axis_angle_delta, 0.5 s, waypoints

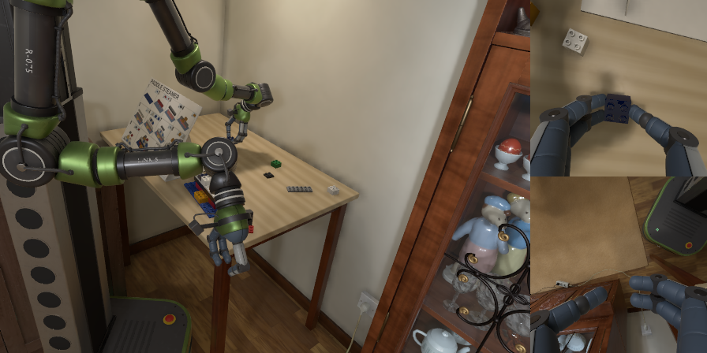R 371 -277 148, -1 -12 -99, -51 86 -10, 25, tips 0 -22 130, 12 20 130, -12 20 130. L 331 595 73, -28 -13 -95, -67 74 10, 25, tips 0 20 144, 12 -23 146, -12 -23 146. Base. Camera 384 -860 698, 7 87 -48, 99 -2 11

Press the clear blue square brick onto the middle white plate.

right position: -0.1 0.0 0.0; rotation: 0.95 -0.32 0.03 0.1; thumb: 0.0 0.0 -0.1; index: 0.0 0.0 0.0; middle: 0.0 0.0 0.0
left position: 1.1 -15.7 1.1; rotation: -0.14 0.04 -0.99 35.4; gripper: 1.1; thumb: 0.0 -2.2 -0.9; index: 0.0 1.9 -0.6; middle: 0.0 1.9 -0.6
base: 0.0 0.0 0.0
